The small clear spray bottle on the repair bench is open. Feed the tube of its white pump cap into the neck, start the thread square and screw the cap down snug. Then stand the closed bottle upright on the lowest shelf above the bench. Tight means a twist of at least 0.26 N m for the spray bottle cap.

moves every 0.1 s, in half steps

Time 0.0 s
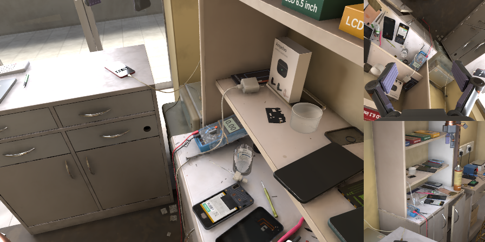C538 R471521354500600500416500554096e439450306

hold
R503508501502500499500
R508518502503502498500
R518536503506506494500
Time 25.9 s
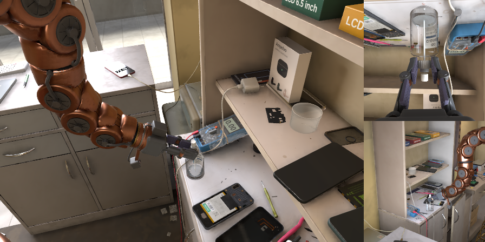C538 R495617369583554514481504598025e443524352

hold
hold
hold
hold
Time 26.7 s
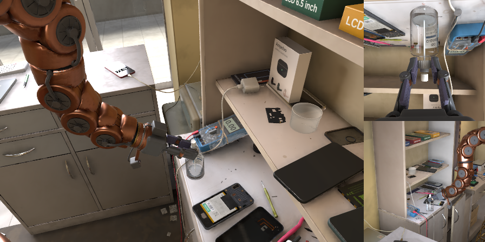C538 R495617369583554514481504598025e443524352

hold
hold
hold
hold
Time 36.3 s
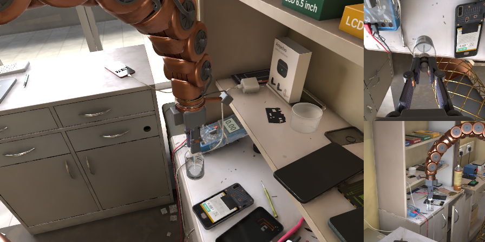C538 R498612369500600500536500407015e477505334

R500502500
R500506500500504500500
R500506500500522500500
R500508500501548502500
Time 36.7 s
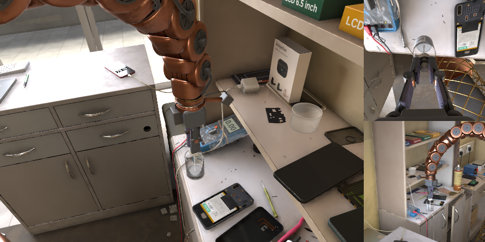C538 R498612369501600500530500405015e476505335

R502508499501578502500
R502508499501600502500
R500508500500610500500
R499508498500612500500
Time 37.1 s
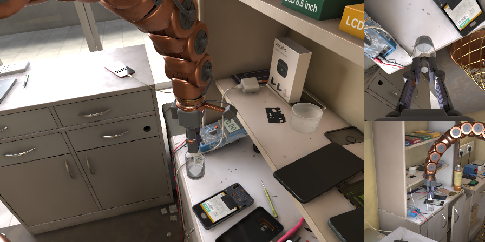C538 R498612369500600500464500407015e476504337

R499508498502612499500
R499508498502612499500
R500508500500614500500
R500508500500614500500
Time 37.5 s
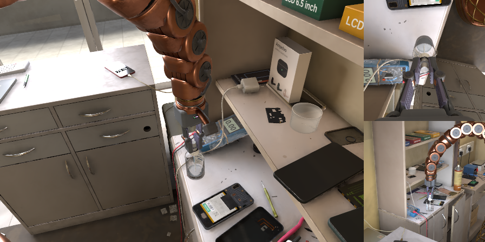C538 R498612369500600500407500463015e475503339

R499508498500612500500
R499508498502608499500
R499508498500582500500
R499508498500554500500
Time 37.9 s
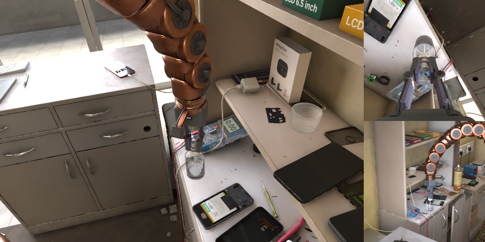C538 R498612369500600500406500535015e473503340

R499508498500542500500
R499508498500538500500
R499508498500538500500
R499508498500542500500
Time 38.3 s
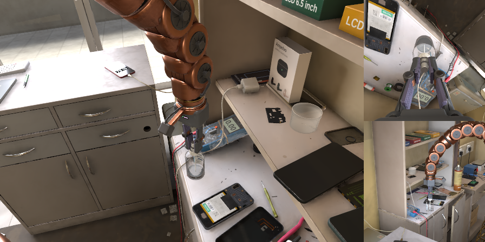C538 R498612369500600500420500560015e472503341

R499508498500568500500
R499508498500596500500
R499508498498610501500
R499508498498612501500
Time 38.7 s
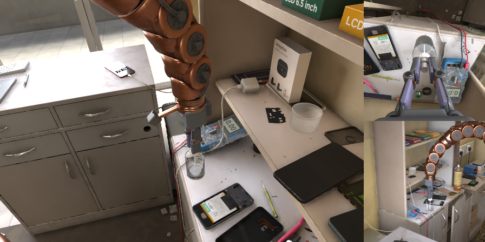C538 R498613369500600500471500596015e470503343

R499508498500612500500
R499508498500614500500
R499508498501614502500
R499508498501612502500
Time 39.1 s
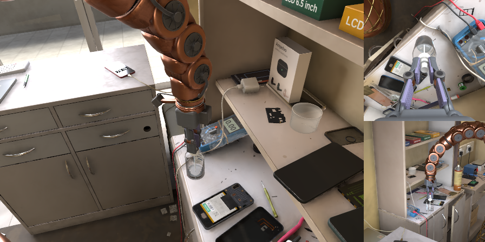C538 R498613369501600500551499586015e468504344

R499508498499612503500
R499508498498610501500
R499508498500590500500
R499508498500566500500
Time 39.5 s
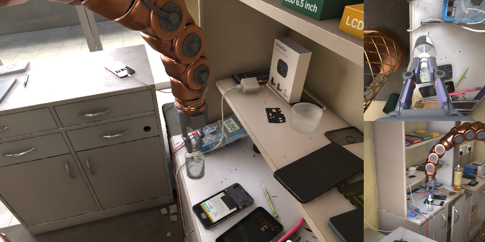C538 R498613369501600500596499527015e466505344

R499504498500536500500
R499502498501514502511
R499500498
hold
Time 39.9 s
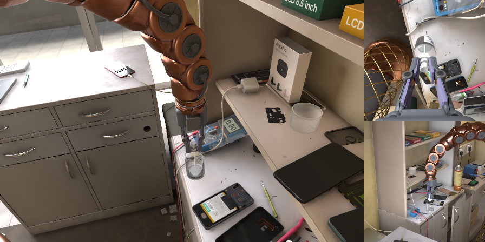C538 R498613369500600501599500511021e465505344

hold
R500500500500496500500
R502498499499476498500
R502498499499452498500
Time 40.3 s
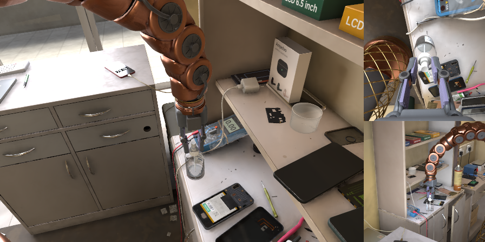C538 R498613369500600500598500518026e465505344

R501498502500424500500
R501500502500402500500
R500500500500392500500
R499500498498388501500
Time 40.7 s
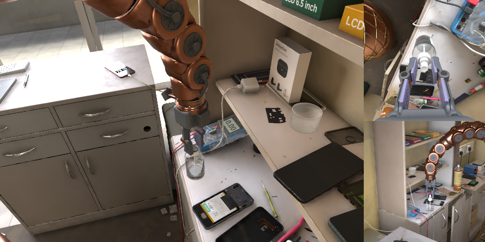C538 R498612369500600501566499575026e467504344

R499500498498388501500
R498500501500390500500
R500500500500390500500
R500500500500388500500
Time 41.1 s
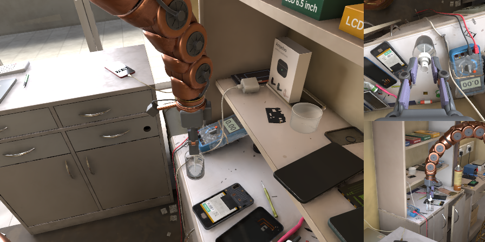C538 R498612369500600500489500599026e470503343

R500500500500388500500
R499500498500390500500
R499500498500390500500
R500500500499390498500
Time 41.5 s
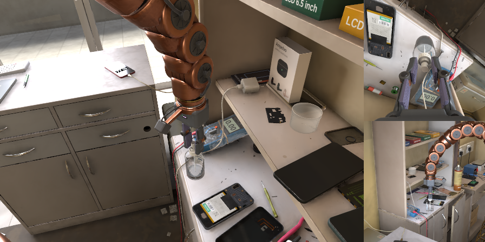C538 R498612369499600500419499559026e473503341

R500500500499388498500
R500500500500388500500
R500500500500390500500
R500500500500390500500
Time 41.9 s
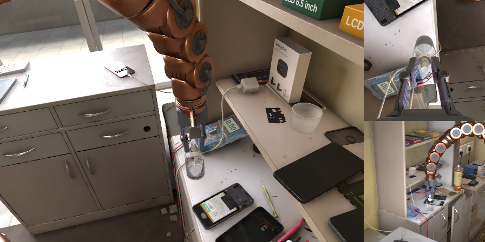C538 R498612369500600500402500480026e475503339

R500500500500390500500
R500500500500390500500
R500500500500388500500
R500500500500388500500
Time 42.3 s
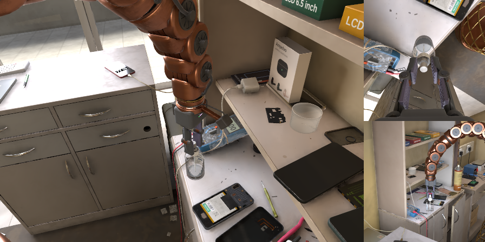C538 R497612369499600500448500414026e476504336

R501500502502390499500
R501500502502394499500
R500500500499412498500
R500500500499436498500
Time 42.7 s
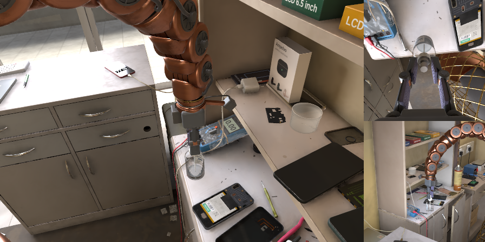C538 R498612369500600500521500402026e477505334

R500500500500464500500
hold
hold
hold
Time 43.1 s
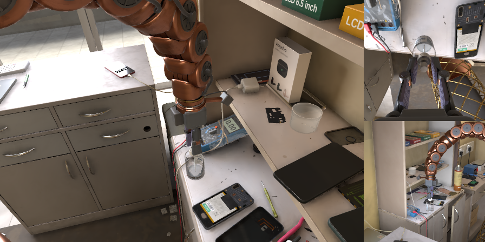C538 R498612369500600500537500407026e477505334

R500502500
R500502500500500500483
hold
hold
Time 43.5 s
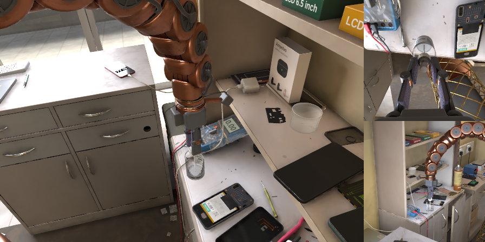C538 R498613369500600500537500407021e477505334

hold
hold
hold
R500500500500500500493
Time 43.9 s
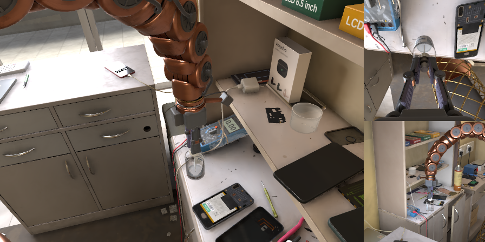C538 R498613369500600500537500407015e477505334

hold
hold
R500504500
R500508500500504500500
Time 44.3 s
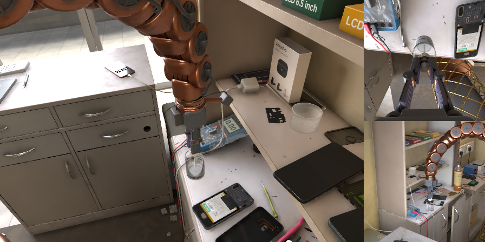C538 R498613369500600500537500407015e477506334

R500508500500524500500
R500510500500548500500
R500510500501578502500
R500510500502600499500
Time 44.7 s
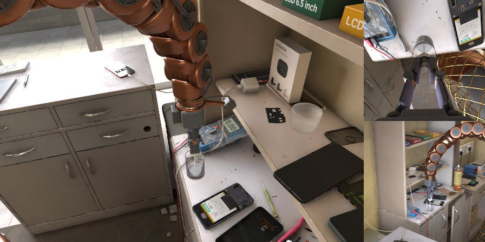C538 R498613369500600499504499400015e477505335

R499510498502610499500
R500510500501612502500
R502510499501612502500
R500510500500608500500
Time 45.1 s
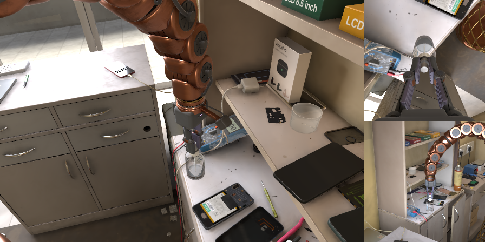C538 R498613369500600500430500429015e476504337

R499510498500582500500
R499510498500554500500
R499510498500542500500
R499510498500540500500
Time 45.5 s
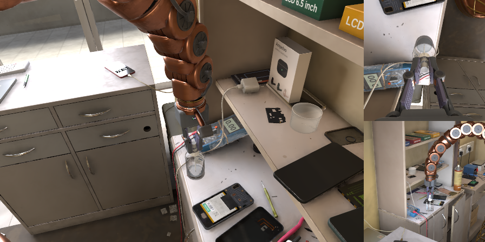C538 R498613369500600500405500469015e475504338

R499510498500538500500
R499510498500542500500
R499510498500568500500
R499510498500596500500
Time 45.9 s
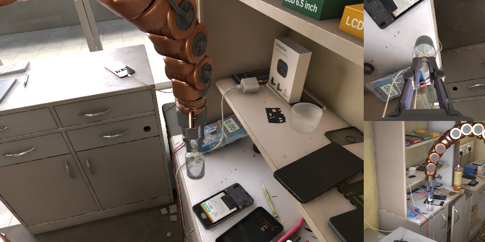C538 R498613369500600500400500505015e475503339

R499510498500610500500
R499510498500608500500
R499510498500582500500
R499510498500554500500
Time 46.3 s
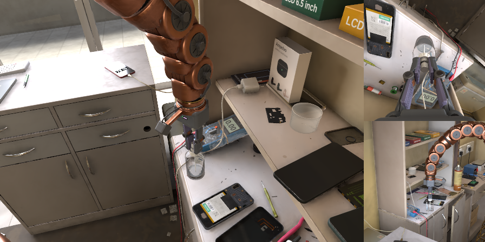C538 R498613369500600500429500570015e473503341

R499510498500540500500
R499510498500538500500
R499510498498538501500
R499510498498542501500
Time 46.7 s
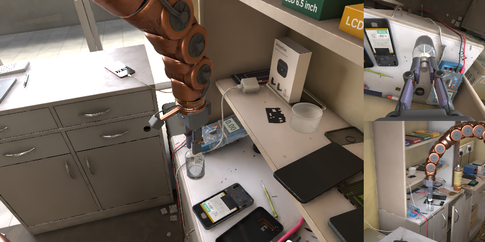C538 R498613369500600500451500587015e472503342

R499510498500568500500
R499510498500592500500
R499510498500580500500
R499510498500554500500
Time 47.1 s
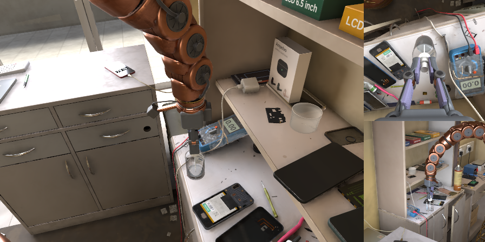C538 R498613369501600500503500600015e470504343

R497510499498540501500
R497510499500538500500
R497510499501538502500
R499510498499542503500
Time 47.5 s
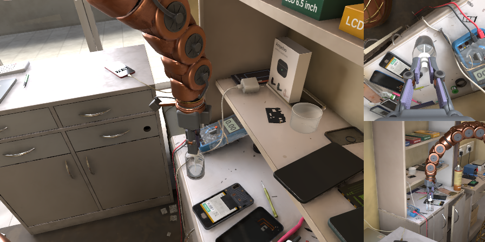C538 R498613369501600500532500595015e469504344

R499510498501568502500
R497510499500596500500
R497510499500610500500
R500510500500606500500
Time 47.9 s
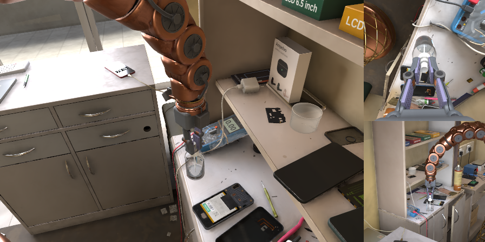C538 R498613369500600500581500558015e467505344

R503500501500472500500
hold
R498500501
hold
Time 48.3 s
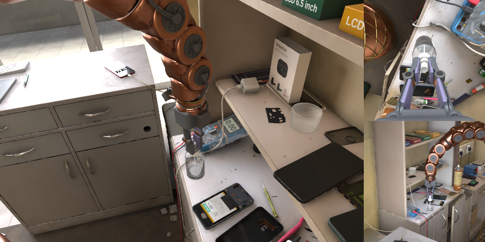C538 R498613369500600500573500568015e467505344

hold
R500500500
hold
R500504500
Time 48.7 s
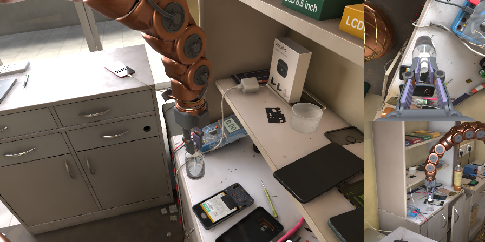C538 R498613369500600500574500568015e467505344

R499510498
R499516498
R499520498
R499522498
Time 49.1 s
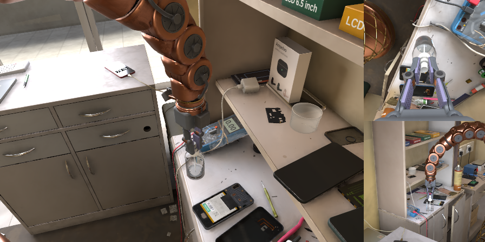C538 R498613369500600500574500568015e468505344

hold
hold
hold
hold
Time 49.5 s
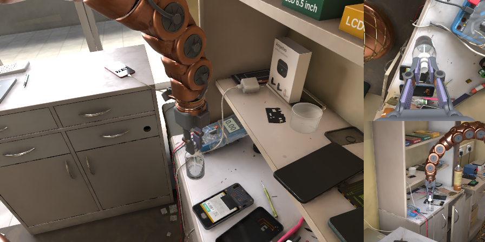C538 R498613369500600500574500568015e468505344

R499524498
R498528497
R498528497500508500500
R498528497498518501500
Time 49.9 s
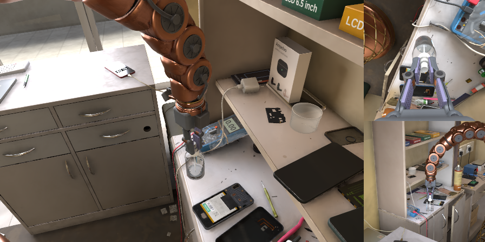C538 R498613369501600501575499566015e467505344

R498528497498524501500
R498528497498526501500
R498528497498522501500
R498528497498516501500
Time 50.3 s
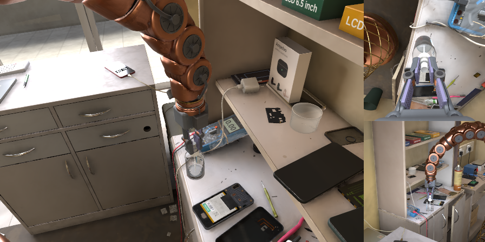C538 R498613369501600500584499554015e467505344

R498528497498514501500
R498528497498512501500
R501502502500498500500
hold
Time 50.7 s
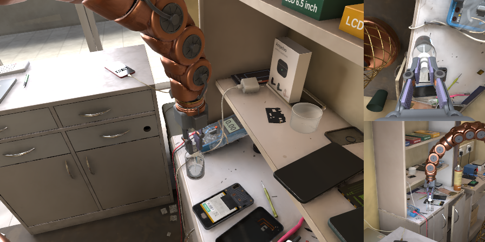C538 R498613369501600500587499550015e467505344

hold
hold
hold
hold
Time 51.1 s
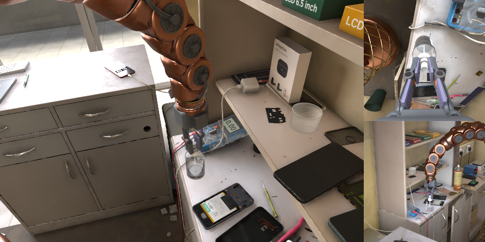C538 R498613370501600500586499551015e467505344

hold
hold
hold
hold
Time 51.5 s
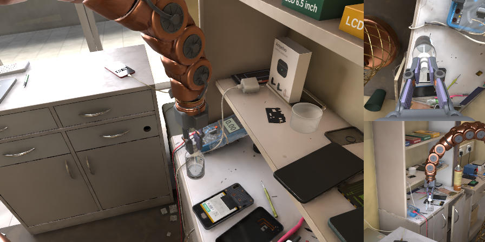C538 R498613370501600500586499551015e467505344

hold
hold
hold
hold
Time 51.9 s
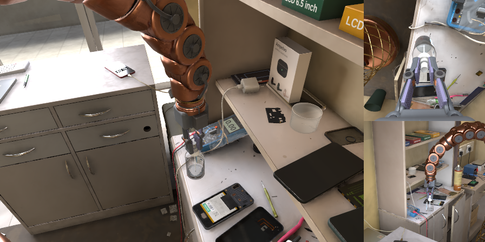C538 R498613370501600500586499551015e467505344

hold
hold
hold
hold
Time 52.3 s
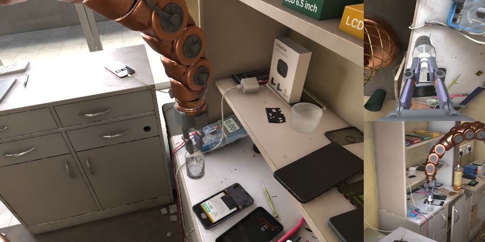C538 R498613370501600500586499551015e467505344

hold
hold
hold
hold
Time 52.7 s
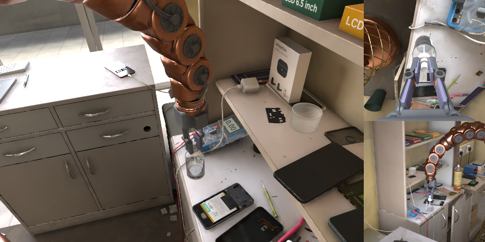C538 R498613370501600500586499551015e467505344

hold
hold
hold
hold
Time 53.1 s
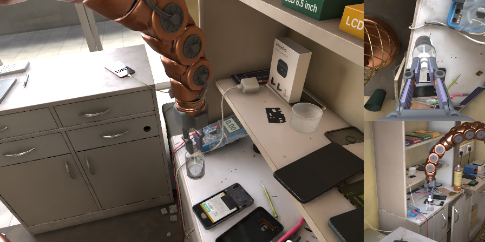C538 R498613370501600500586499551015e467505344

hold
hold
hold
hold
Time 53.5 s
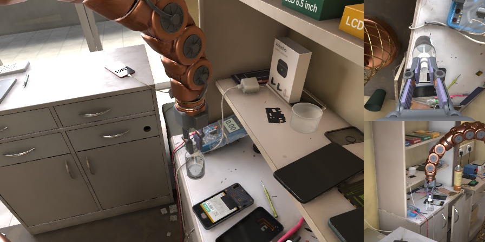C538 R498613370501600500586499551015e467505344

hold
hold
hold
hold
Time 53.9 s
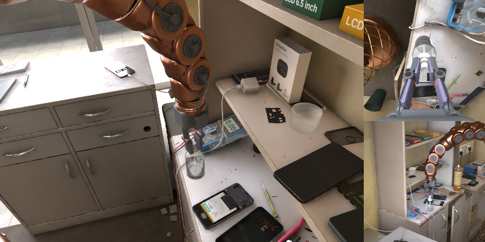C538 R498613370501600500586499551015e467505344

hold
hold
hold
hold
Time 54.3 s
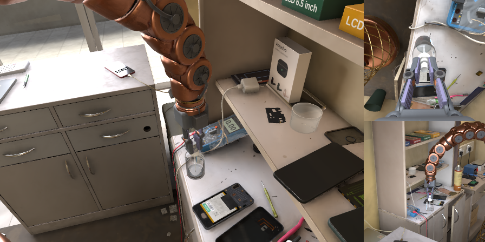C538 R498613370501600500586499551015e467505344

hold
R500500500
hold
hold
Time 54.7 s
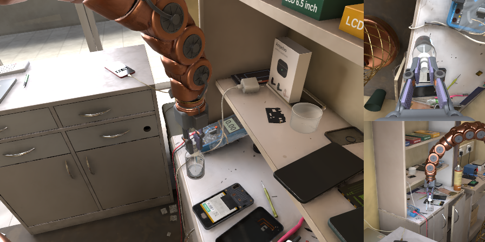C538 R498613370501600500586499551015e467505344

hold
hold
R500500500500500500513
hold
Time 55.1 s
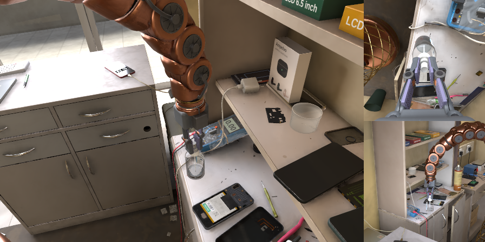C538 R498613370501600500586499551016e467505344

hold
hold
hold
hold
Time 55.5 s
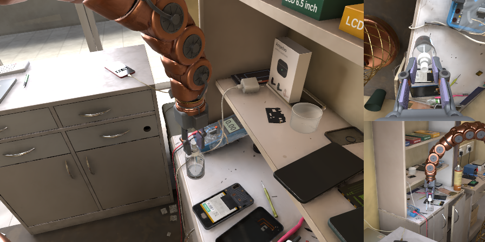C538 R498613369501600500586499551028e467505344

R500500500501492502504
R500500500502478503500
R502500499504456507506
R500498500505430511500
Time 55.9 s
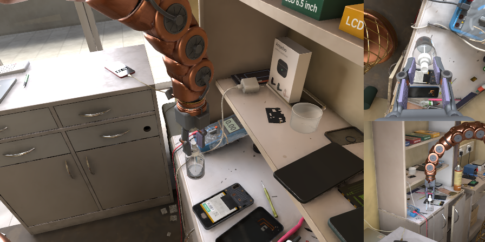C538 R498613370498600502576500565035e469505343

R502498499506412510500
R502498499508404505500
R501498497510406494503
R499498498514412482500
